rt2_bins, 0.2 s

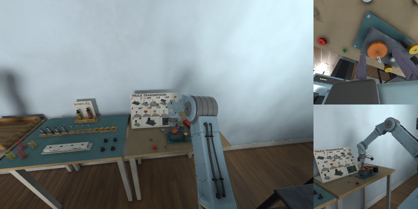R 644 -10 900, 0 0 -100, 64 -77 0, 57. Camera 29 174 1489, 86 -10 -51, -11 -99 0

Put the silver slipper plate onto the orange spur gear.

0 141 138 131 128 128 119 100
